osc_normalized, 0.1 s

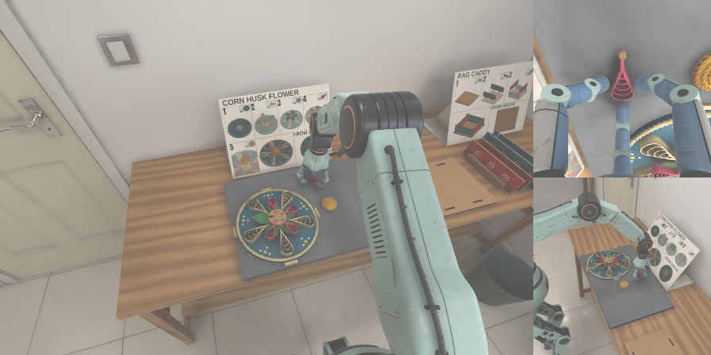R 577 -147 41, 0 0 -100, -85 53 0, 35, tips 0 -26 146, 22 13 147, -22 13 146. Base. Camera 48 188 755, 62 -19 -76, -29 -96 0

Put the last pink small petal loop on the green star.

[0.000, 0.000, -0.006, 0.000, 0.000, 0.000, 0.64, 0.000, 0.016, 0.000, -0.016, -0.010, 0.000, 0.013, -0.010, 0.000, 0.000, 0.000, 0.000]
